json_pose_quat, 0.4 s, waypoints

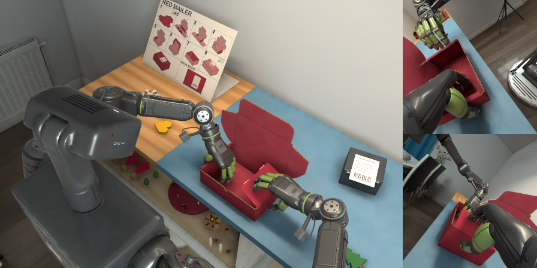R 471 -142 945, 1 56 -83, 1 83 56, 57, tips 15 12 124, 21 82 125, 4 85 126, -13 82 121, -28 84 109. L 471 52 881, -13 9 -99, 0 100 9, 48, tips 15 -14 124, 21 -73 125, 4 -79 125, -12 -75 121, -27 -76 109. Base. Camera -141 -454 1893, 51 47 -72, 68 -74 0
{"right": {"position": [0.471, -0.142, 0.945], "rotation": [0.002, 0.008, 0.956, 0.295], "gripper": 0.057, "thumb": [0.015, 0.012, 0.124], "index": [0.021, 0.082, 0.125], "middle": [0.004, 0.085, 0.126], "ring": [-0.013, 0.082, 0.121], "little": [-0.028, 0.084, 0.109]}, "left": {"position": [0.471, 0.052, 0.881], "rotation": [0.067, 0.003, -0.997, -0.045], "gripper": 0.048, "thumb": [0.015, -0.014, 0.124], "index": [0.021, -0.073, 0.125], "middle": [0.004, -0.079, 0.125], "ring": [-0.012, -0.075, 0.121], "little": [-0.027, -0.076, 0.109]}, "base": [0.000, 0.000, 0.000]}

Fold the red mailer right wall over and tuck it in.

{"right": {"position": [0.470, -0.135, 0.937], "rotation": [-0.024, 0.011, 0.967, 0.254], "gripper": 0.046, "thumb": [0.015, 0.017, 0.124], "index": [0.021, 0.077, 0.125], "middle": [0.005, 0.078, 0.125], "ring": [-0.013, 0.077, 0.121], "little": [-0.028, 0.080, 0.109]}, "left": {"position": [0.469, 0.051, 0.877], "rotation": [0.070, 0.002, -0.996, -0.049], "gripper": 0.047, "thumb": [0.015, -0.016, 0.124], "index": [0.021, -0.077, 0.125], "middle": [0.004, -0.080, 0.126]}}
